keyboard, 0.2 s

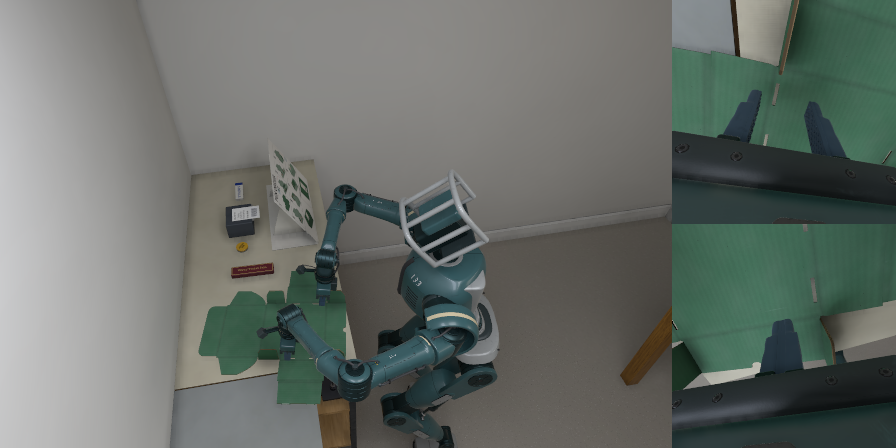R -103 1399 1034, -12 99 -9, 2 9 100, 0. L -212 1413 856, -13 99 7, 2 -7 100, 49. Base. Camera 1464, -3 70 71, 100 4 0

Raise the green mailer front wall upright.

R> d53 f3 s1 i3 l1 L> d5 f3 s1 k1 z17
